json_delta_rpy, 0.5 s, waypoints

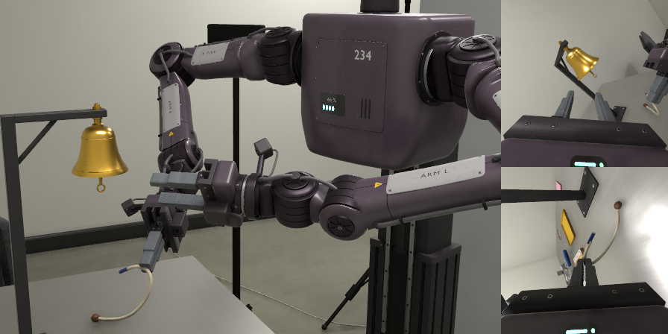R 470 -167 115, 72 51 -48, -42 -23 -88, 4. L 515 -46 285, 56 -83 0, -52 -34 -78, 40. Base. Camera 1088 778 567, -66 -72 -24, -74 67 0

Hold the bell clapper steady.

{"right": {"position": {"x": 25.7, "y": 23.6, "z": 43.1}, "rotation": {"roll": -13.7, "pitch": -29.5, "yaw": 16.8}, "grip": 0.00}, "left": {"position": {"x": -7.6, "y": -20.7, "z": 0.5}, "rotation": {"roll": -9.9, "pitch": 10.0, "yaw": 5.3}}, "base": {"forward": -0.1, "left": 0.1, "turn_left": 0.0}}
